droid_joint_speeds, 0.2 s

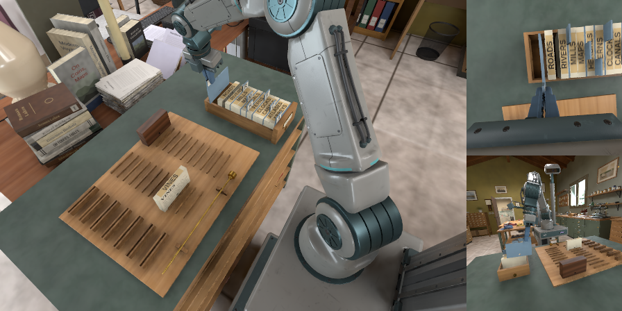R joints 37 39 19 83 -30 59 -94, 588 -292 175, -2 -24 -97, -100 4 1, 3. Torso joints 565. Base. Camera 156 260 697, 32 -50 -81, -86 -52 -2

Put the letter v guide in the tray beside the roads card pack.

[0.10, 0.12, -0.07, -0.11, -0.05, -0.09, -0.10, 1.00, 0.000, 0.000, 0.000, 0.00]
